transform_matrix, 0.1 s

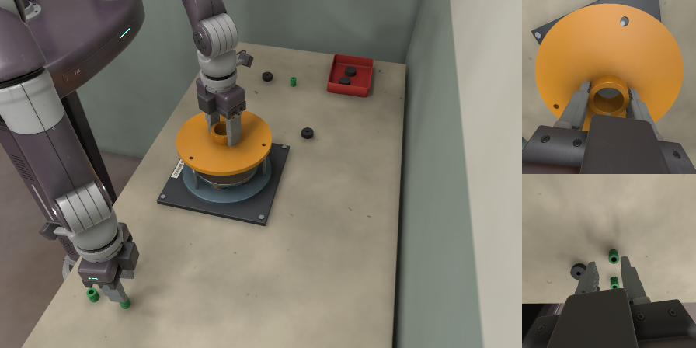R 395 -391 63, 0 1 -100, 28 -96 -1, 34. L 434 -32 137, 0 0 -100, -91 40 0, 54. Base. Camera 757 -650 737, -25 64 -73, 93 36 0
right matrix: 0.959 0.285 -0.004 0.395 0.285 -0.959 0.007 -0.391 -0.002 -0.008 -1.000 0.063; gripper: 0.034
left matrix: -0.405 -0.914 -0.001 0.434 -0.914 0.405 0.000 -0.032 0.001 0.001 -1.000 0.137; gripper: 0.054
base: 0.000 0.000 0.000

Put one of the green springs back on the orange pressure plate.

right matrix: 0.959 0.285 -0.002 0.394 0.285 -0.959 -0.002 -0.401 -0.003 0.001 -1.000 0.058
left matrix: -0.405 -0.914 -0.001 0.434 -0.914 0.405 -0.002 -0.032 0.002 0.000 -1.000 0.139; gripper: 0.043
